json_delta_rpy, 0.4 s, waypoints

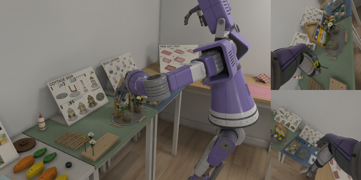R 301 -383 589, 0 0 -100, 100 0 0, 96, tips 15 -12 123, 21 106 124, 4 106 125, -13 107 122. L 486 261 196, 24 25 -94, -71 70 0, 28, tips 16 -25 124, 22 -67 125, 5 -68 125, -10 -40 66. Base. Camera -223 1258 799, 48 -79 -39, -86 -52 0

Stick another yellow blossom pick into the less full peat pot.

{"right": {"position": {"x": 0.2, "y": -0.1, "z": -0.5}, "rotation": {"roll": 0.0, "pitch": 0.1, "yaw": 0.0}}, "left": {"position": {"x": 13.4, "y": -144.3, "z": -28.2}, "rotation": {"roll": 3.6, "pitch": -4.0, "yaw": 0.5}, "grip": 0.13, "thumb": {"thumb_x": -0.1, "thumb_y": -12.1, "thumb_z": -3.2}, "index": {"index_x": -0.4, "index_y": 4.8, "index_z": -1.2}, "middle": {"middle_x": -0.1, "middle_y": 6.9, "middle_z": -2.4}, "ring": {"ring_x": 0.0, "ring_y": 0.7, "ring_z": -0.6}}}
